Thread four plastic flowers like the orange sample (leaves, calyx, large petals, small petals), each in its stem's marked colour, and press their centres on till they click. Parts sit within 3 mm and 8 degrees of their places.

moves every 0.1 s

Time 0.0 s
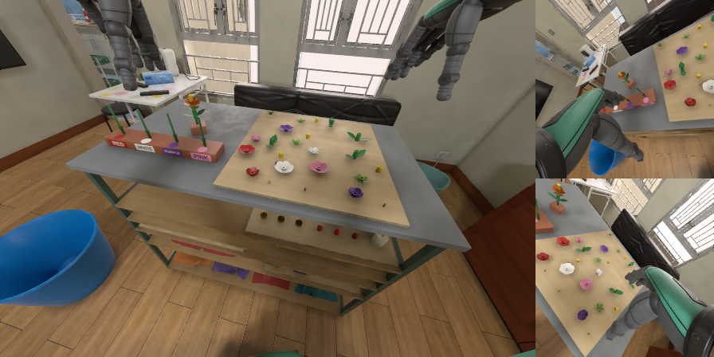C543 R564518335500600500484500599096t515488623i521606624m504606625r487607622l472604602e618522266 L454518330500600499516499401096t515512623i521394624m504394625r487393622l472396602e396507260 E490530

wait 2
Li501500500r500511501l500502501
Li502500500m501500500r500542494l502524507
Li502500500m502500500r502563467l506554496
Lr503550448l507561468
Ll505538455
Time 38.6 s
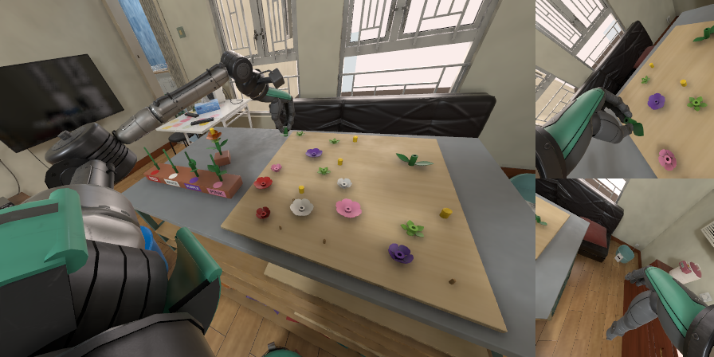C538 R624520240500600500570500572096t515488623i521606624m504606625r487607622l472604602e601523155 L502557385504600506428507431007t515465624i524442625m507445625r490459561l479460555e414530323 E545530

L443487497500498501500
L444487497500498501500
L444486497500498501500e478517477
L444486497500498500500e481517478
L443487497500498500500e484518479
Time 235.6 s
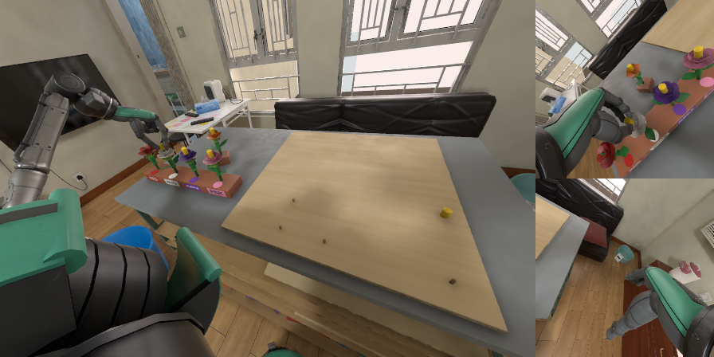C538 R624520240500600500570500572096t515488623i521606624m504606625r487607622l472604602e601523155 L405554380501600502437502422007t515466624i525443626m506443625r490458559l479460553e389546290 E545530

L500505500
L500505500
hold
hold
hold
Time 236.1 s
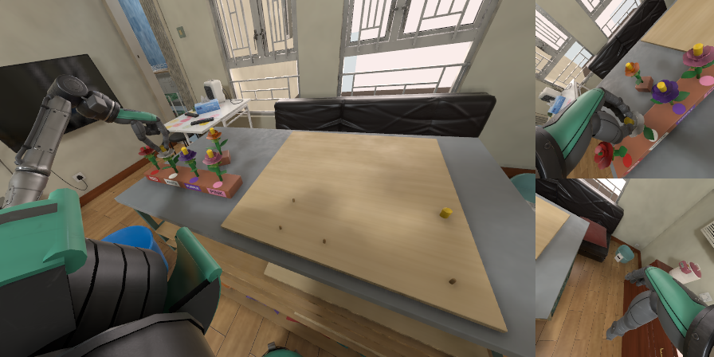C538 R624520240500600500570500572096t515488623i521606624m504606625r487607622l472604602e601523155 L405555380501600502437502422007t515466624i524443625m506443625r490458559l479460553e389547289 E545530

Lt500497499i499503499
Lt500500501i500501500m500501500
Lt500501500i500499500m500499500
Lt501501500i500498500m500498500
Lt501502499i500497500m500497500
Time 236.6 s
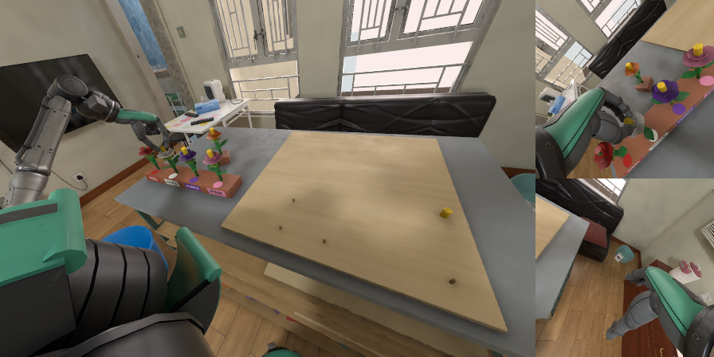C538 R624520240500600500570500572096t515488623i521606624m504606625r487607622l472604602e601523155 L405555380501600501437502422011t515468624i525442626m506442625r490458559l479460553e389547289 E545530

Lt500503500i500497500m500496500
Lt500504500i500494500m500494500r500500502l500500502
Lt500502500m500495500l500502503
Lt500501500i499496500
Li499499500r500500502l501501503
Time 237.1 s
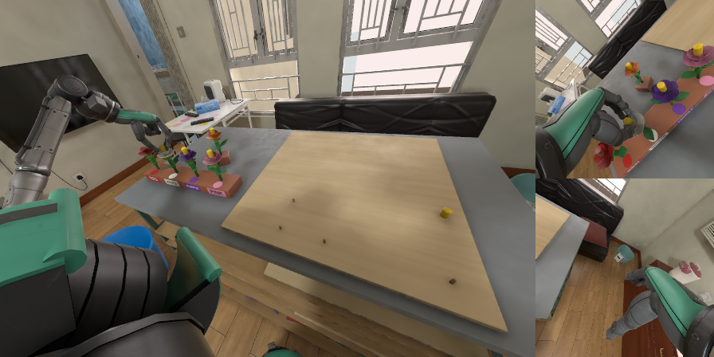C538 R624520240500600500570500572096t515488623i521606624m504606625r487607622l472604602e601523155 L405555380501600501437502422020t515471624i524435626m506436625r490458561l479461556e389547289 E545530

L500495500
L501486500r500500502e503500506
L507483499t500502500i500498500m500498500r500500502l500500501
L516486498500501500500l500500501
L529491496i500499500r500500502
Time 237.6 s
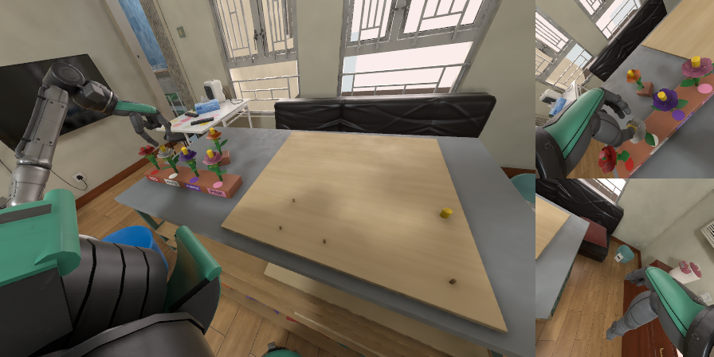C538 R624520240500600500570500572096t515488623i521606624m504606625r487607622l472604602e601523155 L409549380501600502437502423024t515473624i524434626m506434625r490459564l479462559e390546292 E545530

L542496494500502500500r500501501l500499501
L550499493r500501501
L554500493500502499500r500501501
L556502492500502499500e502500504
L556505491500502499500e504500508
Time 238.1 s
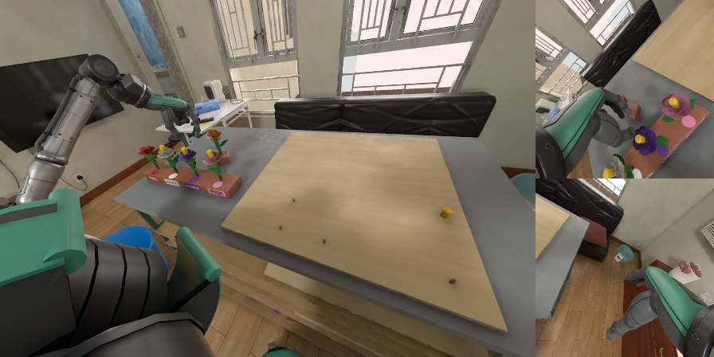C538 R624520240500600500570500572096t515488623i521606624m504606625r487607622l472604602e601523155 L436549376501600502434502424024t515473624i524434626m506434625r490460566l479461559e390545293 E545530

L556507490500502500500
L556508490500502500500
L555509489500502499500
L555509488500502499500
L554509487500502499500e507493516
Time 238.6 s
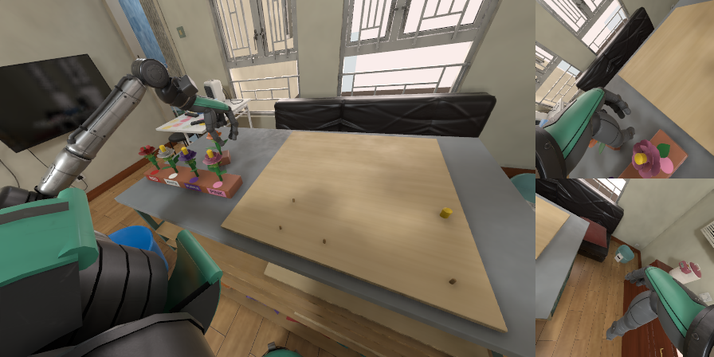C538 R624520240500600500570500572096t515488623i521606624m504606625r487607622l472604602e601523155 L465554370501600501432502427024t515473624i524434626m506434625r490460566l479461559e392542298 E545530

L554509486500502499500e509493519
L554509485501502499500e511492521
L554509484e514489522
L553509482500502500500e516488524
L553509481500502500500e520488526
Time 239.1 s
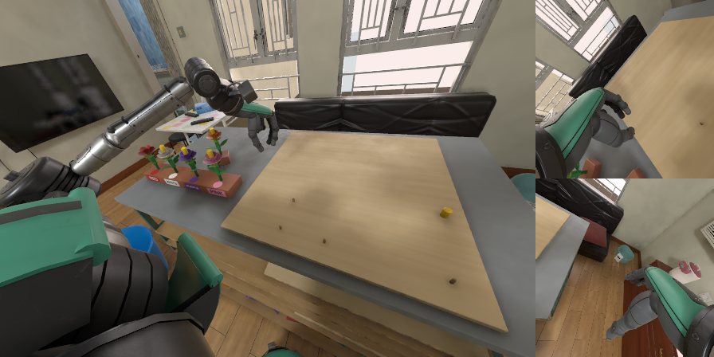C538 R624520240500600500570500572096t515488623i521606624m504606625r487607622l472604602e601523155 L493559361501600502430502429024t515473624i524434626m506434625r490460566l479461559e399537309 E545530

L552509480500502499500e523489526
L552509479500502499500
L551509477500502499500
L551509476500502499500
L550509475500502500500e537488526
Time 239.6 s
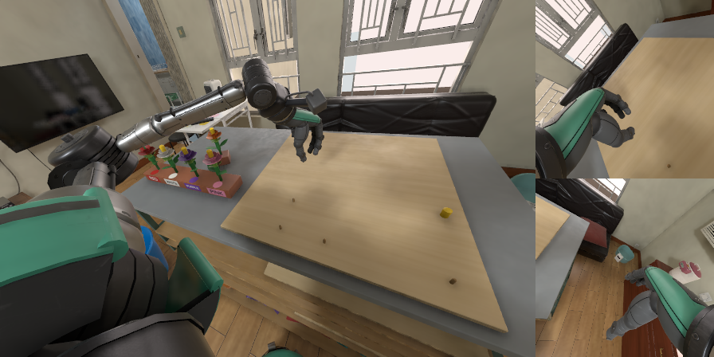C538 R624520240500600500570500572096t515488623i521606624m504606625r487607622l472604602e601523155 L517563351502600502428503431024t515473624i524434626m506434625r490460566l479461559e414532323 E545530

L549509474501502500500e540487523
L549509473501502499500e542486520
L548509472500502499500e546491518
L548508471500502499500e550491515
L547509470500502500500
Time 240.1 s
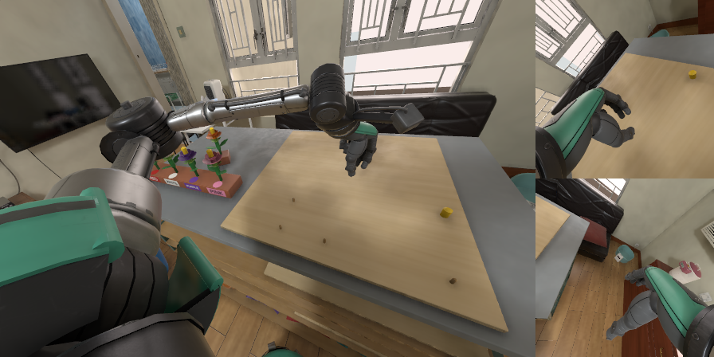C538 R624520240500600500570500572096t515488623i521606624m504606625r487607622l472604602e601523155 L545569335502600502425503434024t515473624i524434626m506434625r490460566l479461559e438526333 E545530

L547508470500502499500
L546510469500502499500
L546509468500502499500e554496500
L546509468e554495496
L543508470501502499500
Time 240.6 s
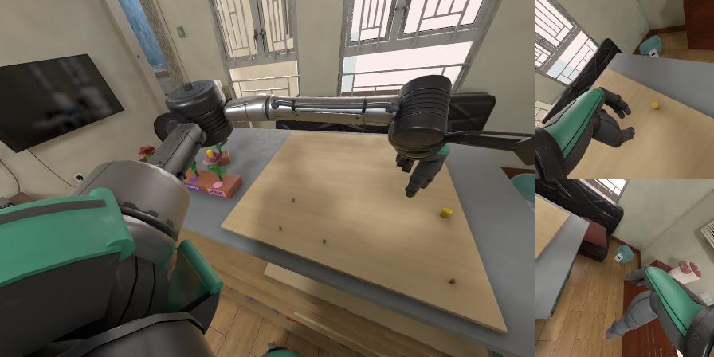C538 R624520240500600500570500572096t515488623i521606624m504606625r487607622l472604602e601523155 L567574320502600502423503436024t515473624i524434626m506434625r490460566l479461559e466523335 E545530

L537508474
L527507480500501499500
L517508488
L508507494
hold
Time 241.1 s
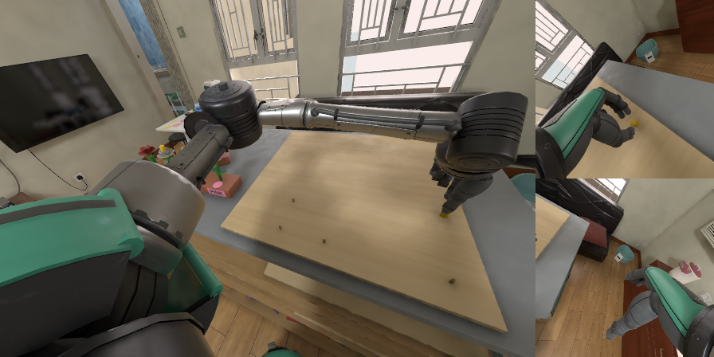C538 R624520240500600500570500572096t515488623i521606624m504606625r487607622l472604602e601523155 L579578311503600502422504437024t515473624i524434626m506434625r490460566l479461559e481525331 E545530

L500500499500501500500
hold
hold
L500503500
L500507500
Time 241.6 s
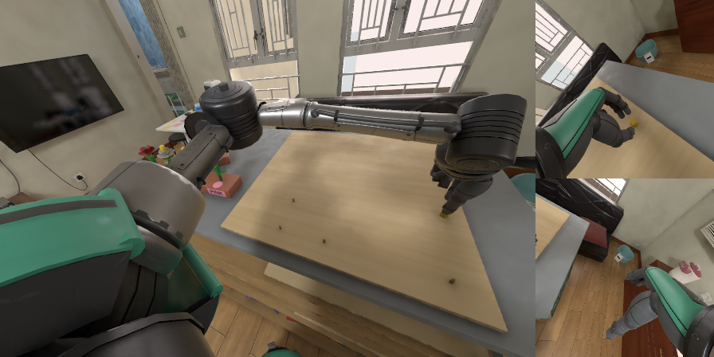C538 R624520240500600500570500572096t515488623i521606624m504606625r487607622l472604602e601523155 L579578311503600502422504438024t515473624i524434626m506434625r490460566l479461559e481525331 E545530

L500510500
L500511500e501501500
L500509500
L500506500
L500503500
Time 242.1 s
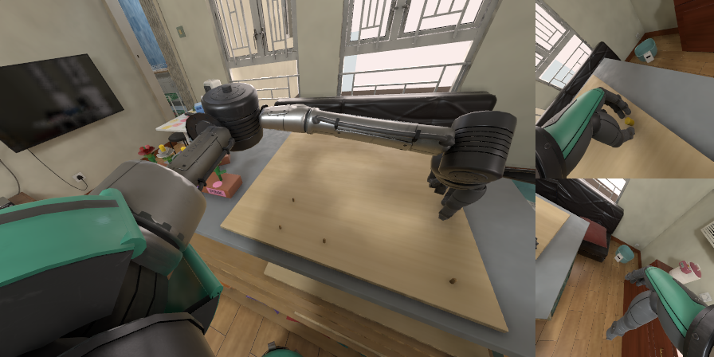C538 R624520240500600500570500572096t515488623i521606624m504606625r487607622l472604602e601523155 L579583311503600502422503438024t515473624i524434626m506434625r490460566l479461559e481526331 E545530

L499502500
hold
hold
Lt500498500i500503500m500503500
Lt500496500i500505500m500505500
Lt500496500i500506500
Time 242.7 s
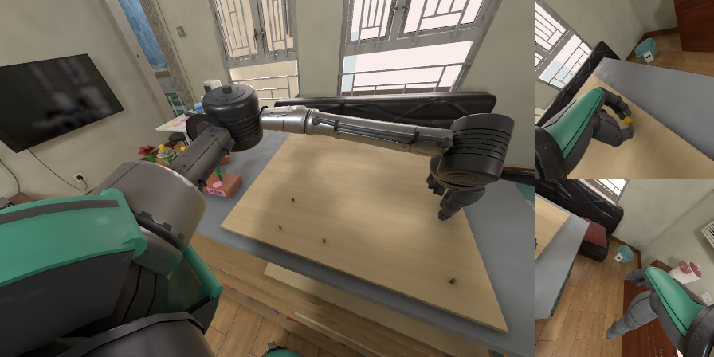C538 R624520240500600500570500572096t515488623i521606624m504606625r487607622l472604602e601523155 L579583311503600502422504438018t515470624i524437626m506437625r490460566l479461559e481527331 E545530

Lt500496500i500506500m500505500
Lt500496500i500505500m500505500
Lt500496500m500505500
Lt500496500
Lt500498499i500503499m500501499
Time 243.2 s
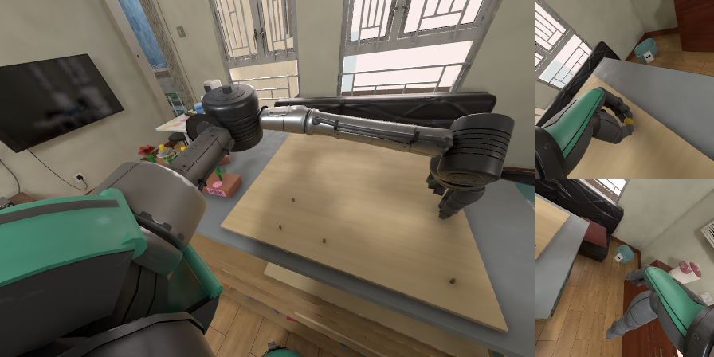C538 R624520240500600500570500572096t515488623i521606624m504606625r487607622l472604602e601523155 L579583311503600502422504438009t515467625i524442626m506443626r490460566l479461559e481527331 E545530

L500499500t500495498i499504498m500501498r500500497l500500498
L500496500
L500492500t501494498i499504499m500503499r500500497l501500497
L500487499t501494499m500503500r500500497
L500485499l500500498
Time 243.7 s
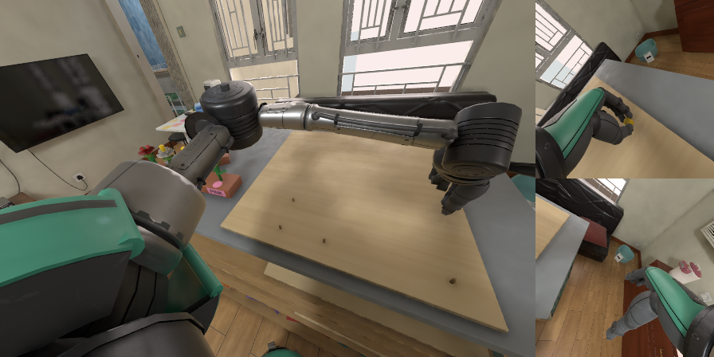C538 R624520240500600500570500572096t515488623i521606624m504606625r487607622l472604602e601523155 L579581311503600502422504438008t515466624i524443626m506443625r491460562l479461556e481525331 E545530

L500489500r500499498l500500498
hold
hold
Lr499499498l500499499
L498499500
L492496504
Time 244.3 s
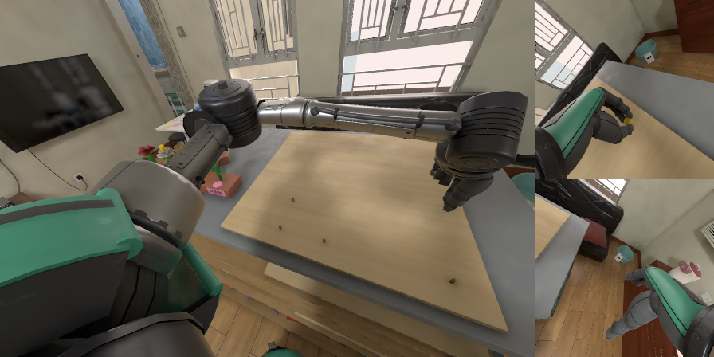C538 R624520240500600500570500572096t515488623i521606624m504606625r487607622l472604602e601523155 L579578311503600502422504438008t515466624i524443626m506443625r490458559l478460554e480525331 E545530

L484493510
L473492518500499500500
L463492524500498500500e459497508
L456491529e449497507
L453490531500498500500e445500504
